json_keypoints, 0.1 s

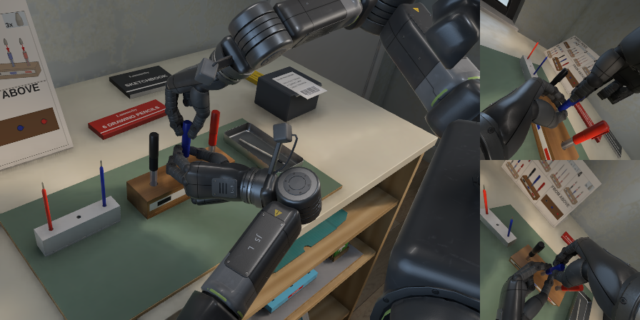R 505 -107 942, 0 0 -100, 100 -1 0, 7, tips 16 35 124, 24 55 125, 6 58 125, -10 40 59, -21 40 54. L 503 -105 892, 85 -49 -21, -50 -87 1, 9, tips 15 -34 124, 24 -57 126, 7 -59 125, -10 -41 57, -21 -41 51. Base. Camera 136 432 1376, 35 -72 -60, -85 -51 12
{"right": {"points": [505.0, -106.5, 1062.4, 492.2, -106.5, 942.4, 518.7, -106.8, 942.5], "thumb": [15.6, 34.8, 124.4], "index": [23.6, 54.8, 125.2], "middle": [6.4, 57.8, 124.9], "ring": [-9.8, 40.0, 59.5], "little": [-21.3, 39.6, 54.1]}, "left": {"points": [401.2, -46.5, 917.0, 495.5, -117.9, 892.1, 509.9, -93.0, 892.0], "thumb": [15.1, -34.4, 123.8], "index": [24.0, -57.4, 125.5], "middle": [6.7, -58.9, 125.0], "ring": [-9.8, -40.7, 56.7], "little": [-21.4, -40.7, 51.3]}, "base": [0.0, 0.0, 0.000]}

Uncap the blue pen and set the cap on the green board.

{"right": {"points": [505.7, -106.5, 1067.2, 496.2, -106.5, 947.1, 516.2, -106.8, 947.2], "thumb": [16.5, 47.6, 120.3], "index": [22.6, 50.4, 123.6], "middle": [6.1, 52.0, 122.4], "ring": [-9.8, 40.8, 58.1], "little": [-21.3, 40.6, 52.1]}, "left": {"points": [400.4, -46.3, 917.0, 497.0, -113.9, 892.2, 507.0, -96.5, 892.1], "thumb": [16.3, -51.4, 117.8], "index": [22.0, -47.7, 122.0], "middle": [5.6, -50.5, 121.3], "ring": [-9.8, -42.6, 55.8], "little": [-21.4, -41.7, 50.3]}, "base": [0.0, -0.1, 0.000]}
